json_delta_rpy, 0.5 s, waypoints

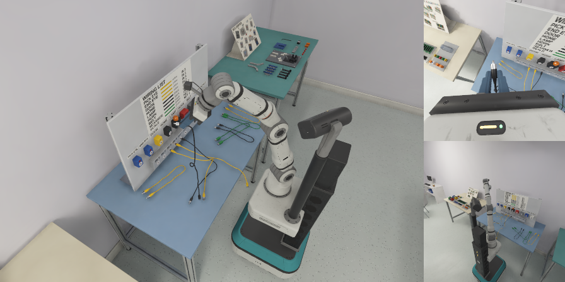R 426 372 598, 57 30 -77, 46 -89 0, 13. Base. Camera -20 948 1254, 34 -60 -72, -87 -49 0

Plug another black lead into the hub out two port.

{"arm": {"position": {"x": 17.4, "y": -12.7, "z": -5.2}, "rotation": {"roll": -0.4, "pitch": -0.3, "yaw": -1.5}, "grip": 0.00}, "base": {"forward": -0.1, "left": 0.0, "turn_left": 0.0}}
